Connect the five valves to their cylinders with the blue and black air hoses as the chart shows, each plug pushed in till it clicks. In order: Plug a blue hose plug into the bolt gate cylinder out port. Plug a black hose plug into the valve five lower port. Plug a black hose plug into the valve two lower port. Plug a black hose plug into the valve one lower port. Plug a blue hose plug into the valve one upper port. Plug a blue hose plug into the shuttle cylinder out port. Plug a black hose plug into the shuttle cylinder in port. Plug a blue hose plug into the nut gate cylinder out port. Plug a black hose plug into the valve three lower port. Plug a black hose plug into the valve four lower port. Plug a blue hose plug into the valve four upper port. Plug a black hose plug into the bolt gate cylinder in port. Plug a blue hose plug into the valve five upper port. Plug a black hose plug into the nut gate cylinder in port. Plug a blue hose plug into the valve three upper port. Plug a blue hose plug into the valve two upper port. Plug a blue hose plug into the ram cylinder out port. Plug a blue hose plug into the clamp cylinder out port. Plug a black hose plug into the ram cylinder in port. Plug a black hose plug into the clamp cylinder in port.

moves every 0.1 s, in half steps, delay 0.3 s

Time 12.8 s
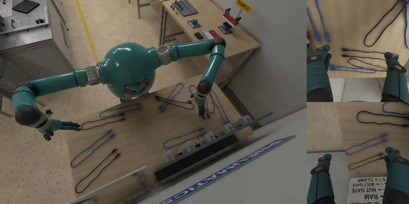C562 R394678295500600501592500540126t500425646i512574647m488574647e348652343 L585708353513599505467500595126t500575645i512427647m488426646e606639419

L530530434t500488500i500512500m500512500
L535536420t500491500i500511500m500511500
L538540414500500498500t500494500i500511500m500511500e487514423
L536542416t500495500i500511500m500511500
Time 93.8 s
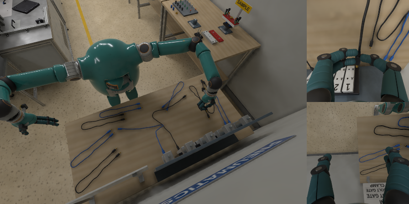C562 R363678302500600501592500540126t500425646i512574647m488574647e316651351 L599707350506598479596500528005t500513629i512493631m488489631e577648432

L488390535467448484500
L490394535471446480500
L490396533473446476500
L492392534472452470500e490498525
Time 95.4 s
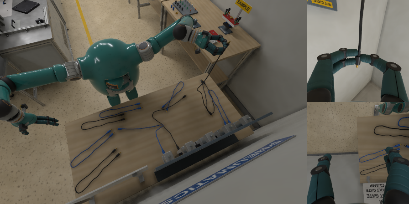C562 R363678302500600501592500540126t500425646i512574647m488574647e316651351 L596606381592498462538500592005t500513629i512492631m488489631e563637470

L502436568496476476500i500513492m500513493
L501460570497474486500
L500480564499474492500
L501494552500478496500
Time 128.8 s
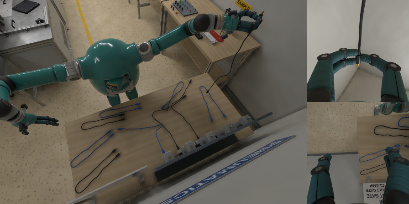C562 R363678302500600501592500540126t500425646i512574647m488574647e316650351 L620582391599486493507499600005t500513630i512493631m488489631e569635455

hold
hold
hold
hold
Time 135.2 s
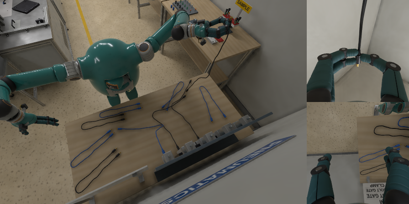C562 R363678302500600501592500540126t500425646i512574647m488574647e316650351 L592589391587461470532500595005t500513630i512493632m488489631e555633479

L500516500
L498516500
L490518495502502504500
L481522491505506512500
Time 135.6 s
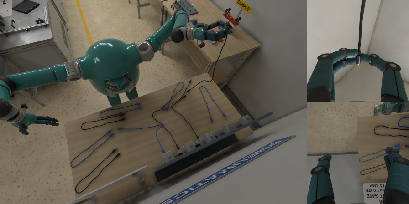C562 R363678302500600501592500540126t500425646i512574647m488574647e316650351 L592593391587461470532500595005t500513630i512493632m488489631e554633480

L475524488510512527500
L471526488515516539500
L465530486521522547500t500487492m500511494e515510489
L461536481527526552500t500486491i500512493m500512493
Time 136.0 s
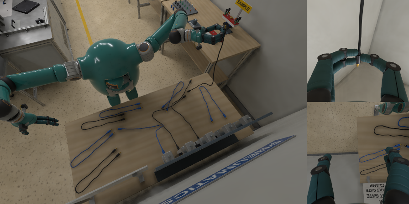C562 R363678302500600501592500540126t500425646i512574647m488574647e316650351 L589598389588468467535500594005t500513630i512493632m488489631e554633480

L457540479531528552500t500485490i500513492m500513493
L453544477533528552500t500484489m500514492
L449546477535530548500
L450552475537534545500
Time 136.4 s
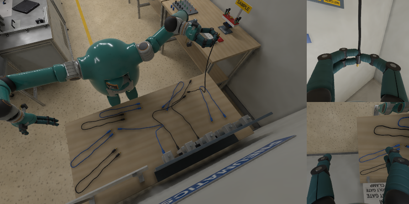C562 R363678302500600501592500540126t500425646i512574647m488574647e316650351 L580607385584511448553500585005t500513630i512493632m488489631e558635477

L446556472539536543500
L442562468540538539500
L436570464538538531500
L432580460536536526500
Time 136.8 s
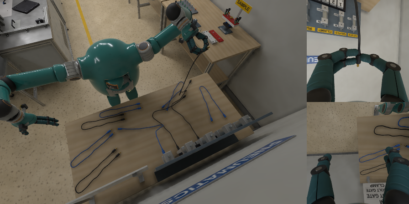C562 R363678302500600501592500540126t500425646i512574647m488574647e316650351 L570617380563547439570500572005t500513630i512493632m488490631e562634469

L439592456533528520500t500485490m500512493
L453600451527520516500t500486491i500512493
L475608448523512514500t500488492i500510494m500510494
L497612448523504514500t500486491i500511493m500511494
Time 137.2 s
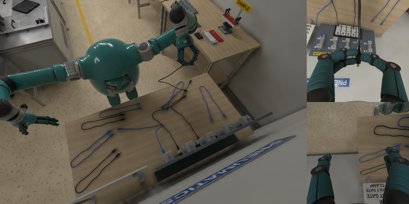C562 R363678302500600501592500540126t500425646i512574647m488574647e316650351 L556633372533575443586500550005t500513630i512493632m488490631e568634458

L521610451523500512500t500485490i500513492m500512493
L541608453521500509500t500484489i500514491m500514492
L555606454514500507500e509520487
L559604456508500505500e507518490
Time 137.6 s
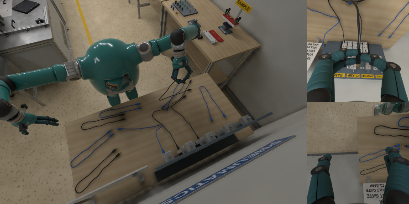C562 R363678302500600501592500540126t500425646i512574647m488574647e316650351 L552657362522587456590500544005t500513631i512492632m488490631e572637448

L559600458504500502500
L559602456
L561602456
L561602456
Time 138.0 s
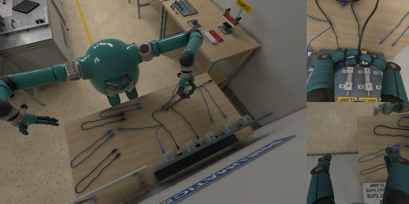C562 R363678302500600501592500540126t500425646i512574647m488574647e316650351 L564683351517592466590500544005t500513631i512493632m488490631e575644442

L561602454502500500500
L560598448504500500500
L560592440510500505500
L558584434518498507500e496556404
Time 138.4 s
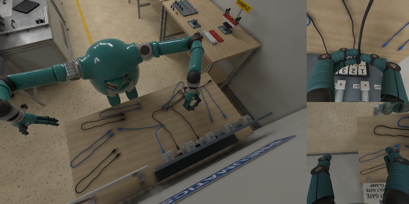C562 R363678302500600501592500540126t500425646i512574647m488574647e316650351 L577705341516593467590500544005t500513631i512493632m488490631e577653435

L553568427521498509500
L545552427520498507500
L534538434512498505500
L526526442504500500500
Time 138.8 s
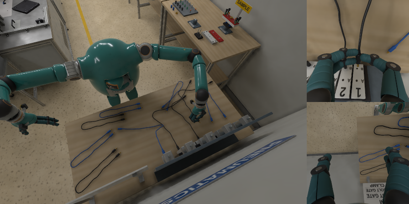C562 R363678302500600501592500540126t500425646i512574647m488574647e316650351 L588723330511597477590500544005t500513631i512493632m488490631e578662422

L521516453
L516510463
L509504481t500485490i500513492m500513493
Lt500487492i500510494m500510494
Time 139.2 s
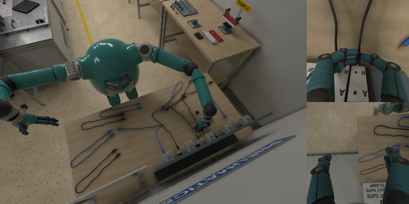C562 R363678302500600501592500540126t500425646i512574647m488574647e316650351 L594731317507599485590500545005t500513631i512493632m488490631e572670400

hold
L500500500
hold
hold
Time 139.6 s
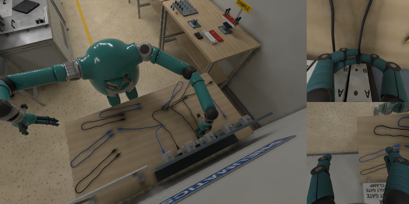C562 R363678302500600501592500540126t500425646i512574647m488574647e316650351 L596732313508598484590500545005t500513631i512493632m488490631e569672394

L500498498
L502494494500504500500
L503492490500506500500
L501492490500506500500
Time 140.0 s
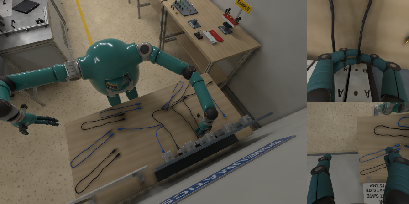C562 R363678302500600501592500540126t500425646i512574647m488574647e316650351 L596732313508598484589500545005t500513631i512493632m488490631e569672394

L503496492500504500500
L505502492
L505506492
L505506492
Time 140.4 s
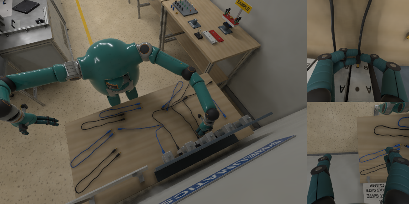C562 R363678302500600501592500540126t500425646i512574647m488574647e316650351 L596731312508598484591500541005t500513631i512493632m488490631e568671392

L505500492
L503496492i500511493m500511494
L505492492t500487491
L505490490t500485490i500512492m500512493
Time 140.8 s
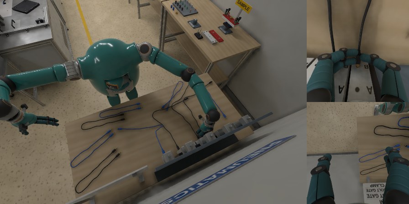C562 R363678302500600501592500540126t500425646i512574647m488574647e316650351 L597731310507598484591500541005t500513631i512492632m488489631e566672390

L507490486t500484489i500514491m500514492
L507492484
L507492484498500498500
L507494482t500483488
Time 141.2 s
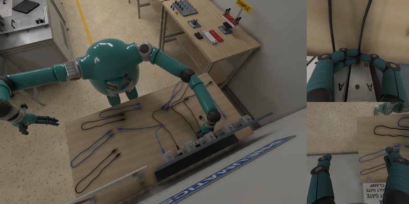C562 R363678303500600501592500540126t500425646i512574647m488574647e316650351 L598731309507599485591500541005t500513631i512492632m488489632e565671387

L507496480
L507496480
L509496479
L502502498500500500500
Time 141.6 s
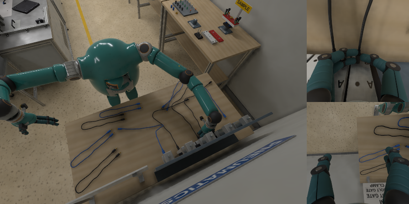C562 R363678303500600500592500540126t500425646i512574647m488574647e316650351 L599730307507599485591500541005t500513631i512492632m488489632e563671384

hold
hold
hold
hold
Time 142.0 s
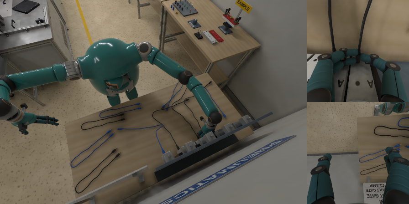C562 R363678303500600501592500540126t500425646i512574647m488574647e316650351 L599730307507599485591499541005t500513631i512492632m488489632e562671383

hold
L500504500
L498504504
hold
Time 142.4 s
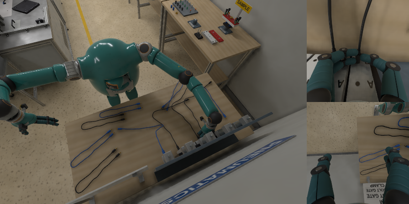C562 R363678303500600501592500540126t500425646i512574647m488574647e316650351 L599730307507599485591499541005t500513631i512492632m488489632e562671383

L498504504
hold
hold
L500504502502500500500t500486490i500512492m500513492
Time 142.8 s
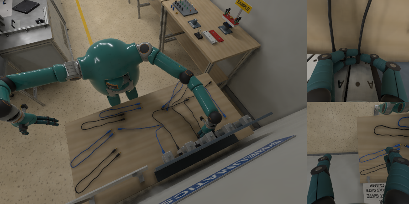C562 R363678302500600501592500540126t500425646i512574647m488574647e316650351 L598730307507599485591499541005t500513631i512492632m488489632e563671385

Lt500494495i500502496m500504496
L500502502502500500500t500505499i500491498m500494498
L500496504t500509499i500490499m500490499
L495476508t500510500i500486500m500489500
L489456515500502500500t500506500i500492500m500494500
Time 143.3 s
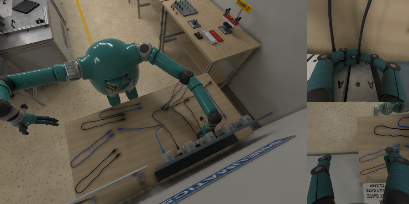C562 R363678302500600501592500540126t500425646i512574647m488574647e316650351 L599731308507599486591499541006t500513630i512492631m488489631e563671384

L464458528500508502500t500502500i500496500m500498500
L439474540500516502500
L419488551500528502500
L402494558502538502500e533488574
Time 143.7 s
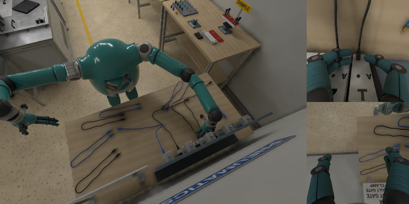C562 R363678302500600501592500540126t500425646i512574647m488574647e316650351 L596724310507599486592499540026t500522629i512479630m488479630e565669387

L398498555502540502500
L405498550500534502500
L419502543502524504500
L434500534502512504500
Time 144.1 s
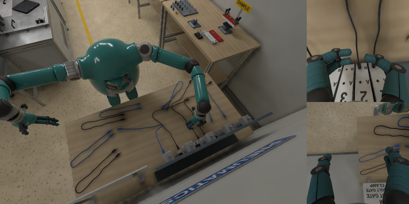C562 R363678302500600501592500540126t500425646i512574647m488574647e316650351 L578722321504599485598499519027t500523630i512479630m488479630e573667403

L456500523
L481500511
hold
hold
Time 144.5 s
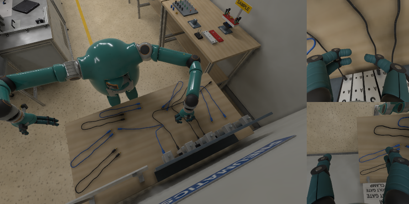C562 R363678302500600501592500540126t500425646i512574647m488574647e316650351 L562721330501599485600500504026t500523630i512479630m488479630e576666412

hold
B500501500
B501505500
B503510500
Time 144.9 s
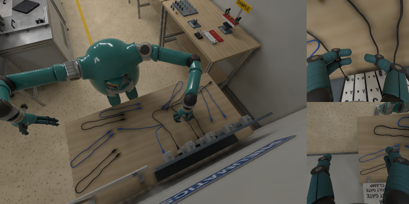C562 R363678302500600501592500540126t500425646i512574647m488574647e316650351 L561722330500599485600501504026t500523630i512479630m488479630e576666412

B505515500
B506520500
B507525500
B508528500
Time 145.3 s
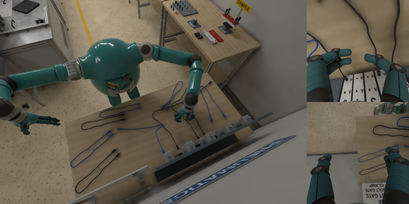C562 R365678303500600501592500540126t500425646i512574647m488574647e318650351 L564721330500599485600500504026t500523630i512479630m488479630e578666413

B509531500
B510534500
B511535500
B511537500
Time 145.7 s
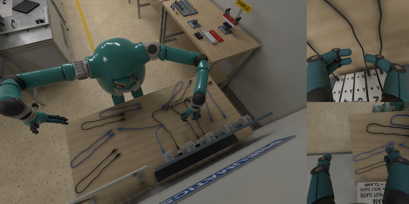C562 R377678304500600501592500540126t500425646i512574647m488574647e328650353 L575721332500599485600501504026t500523630i512479630m488479630e588666414

B511537500
B511537500
B511536500
B511535500
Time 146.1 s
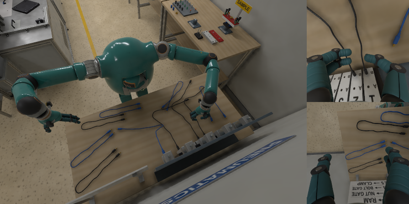C562 R393678306500600501592500540126t500425646i512574647m488574647e344650355 L591722334500599485600501504026t500523630i512479630m488479630e604666416

B510533500
B509530500
B507526500
B506522500
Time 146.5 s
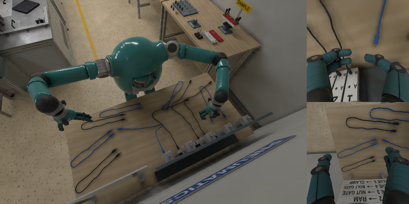C562 R409678308500600501592500540126t500425646i512574647m488574647e360650357 L607722336500599485600501504026t500523630i512479630m488479630e620666418

B505518500
B504514500
B503508500
R498500500
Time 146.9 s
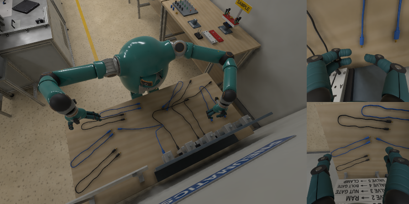C562 R421678310500600501592500540126t500425646i512574647m488574647e374650358 L619722337500599485600501504026t500523630i512479630m488479630e634666420

hold
hold
L500500500
hold
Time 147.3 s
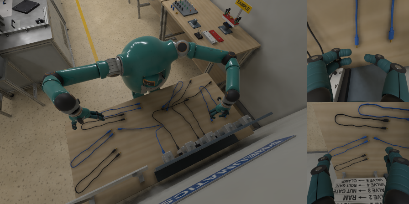C562 R424678310500600501592500540126t500425646i512574647m488574647e376650359 L622722337500599485600501504026t500523630i512479630m488479630e636666420

hold
hold
hold
L496516500
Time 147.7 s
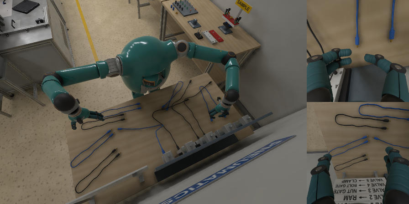C562 R423678310500600501592500540126t500425646i512574647m488574647e376650359 L621722337500599485600501504026t500523630i512479630m488479630e636666420

L494534500498500500500
L496544500
L498542500498500498500
L500538500
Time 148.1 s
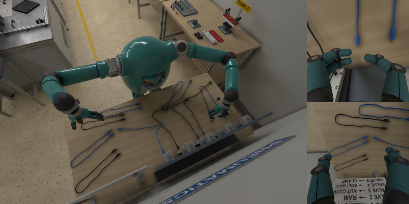C562 R423678310500600501592500540126t500425646i512574647m488574647e376650359 L621724337500599485600501504026t500523630i512479630m488479630e636666420

L500530500
L500518500
hold
hold
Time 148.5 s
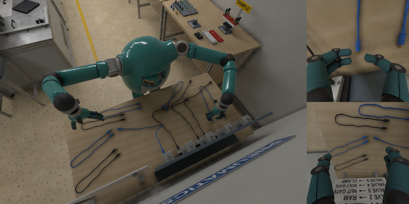C562 R423678310500600501592500540126t500425646i512574647m488574647e376650359 L621732337501599484600500504026t500523630i512479630m488479630e636670420

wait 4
L500500502
L500502506500498500500
L499506510500494500500
L499506510500494500500
L497506510500496500500
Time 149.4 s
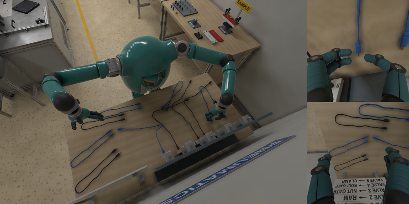C562 R423678310500600501592500540126t500425646i512574647m488574647e376650359 L620734337501599484600500504026t500523630i512479630m488479630e636671420

L497506510500494500500
L499508508
L500510504
L500512502
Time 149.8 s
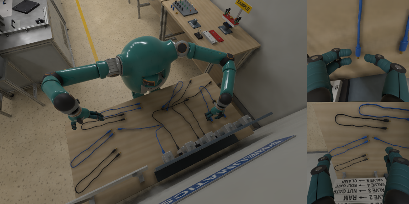C562 R423678310500600501592500540126t500425646i512574647m488574647e376650359 L620735339502599484600500508026t500523630i512479630m488479630e637671422

L500512500
L500510500
L500510500
L500512500
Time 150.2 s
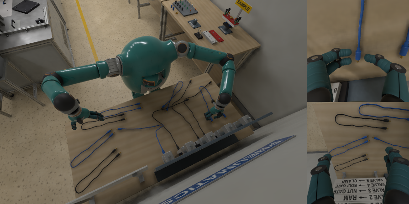C562 R423678310500600501592500540126t500425646i512574647m488574647e376650359 L620737340502599484599500510026t500523630i512479630m488479630e637672423

L500512500
L500512500
L500510500
L500500500i500500501
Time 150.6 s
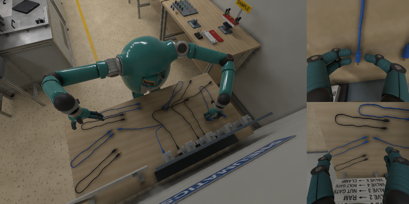C562 R423678310500600501592500540126t500425646i512574647m488574647e376650359 L620740340502599484599500510026t500523630i512479630m488479630e637673422

hold
Li500499502
hold
hold
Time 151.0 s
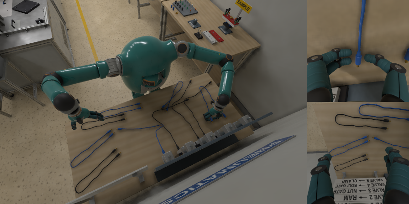C562 R423678310500600501592500540126t500425646i512574647m488574647e376650359 L620741340502599484599500510026t500523629i512479629m488479630e636674422

hold
Lt500498500i500501501m500501500
Lt500495500i500505501m500505500
Lt500495500i500505500
Lt500496500i500505500m500505500
Lt500497500i500505500m500505500
Lt500497500i500505500m500505500
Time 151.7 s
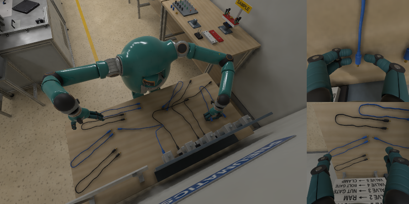C562 R423678310500600501592500540126t500425646i512574647m488574647e376650359 L620740340502599484599500510021t500520630i512482631m488481630e637673422

Lt500497500i500505500m500505500
Lt500496500i500504500m500505500
Lt500501500i500504501m500499500
Lt500500499i500500501m500501499
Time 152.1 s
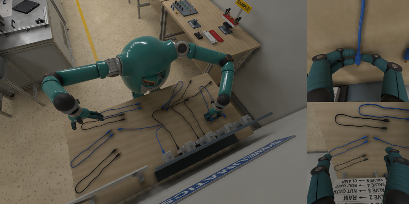C562 R423678310500600501592500540126t500425646i512574647m488574647e376650359 L620740340502599484599500510012t500516630i512487630m488486630e637674422

Lt500494496i500504498m500505497
Lt500488493i500507495m500510495
Lt500485491i500511493m500512493
Lm500512494
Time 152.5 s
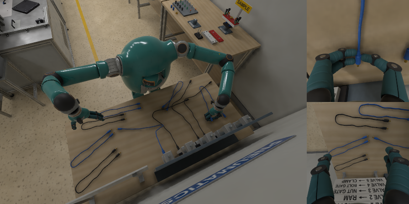C562 R423678310500600501592500540126t500425646i512574647m488574647e376650359 L620740340502599484599500510009t500516630i512490631m488488631e636673422

L500490500
L500474500
L500454500i500511494m500513493
L498438500t500486491
